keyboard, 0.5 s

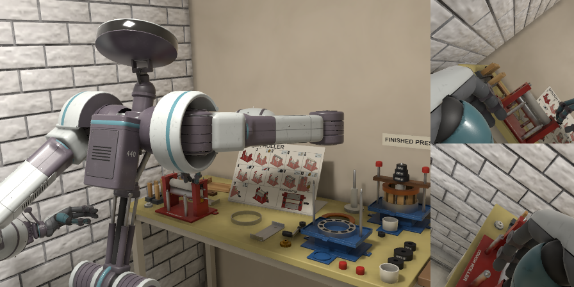R -121 492 1666, 1 100 1, -75 0 66, 30, tips 21 33 153, 33 82 155, 9 83 155. L -523 592 1545, 100 4 -6, -6 4 -100, 60, tips 21 -18 153, 30 -98 155, 6 -98 155. Base. Camera 675, -1 20 98, 100 5 0

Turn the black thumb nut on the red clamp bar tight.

R> a6 w29 x2 thumb -1 0 1 middle 0 0 1 L> x1
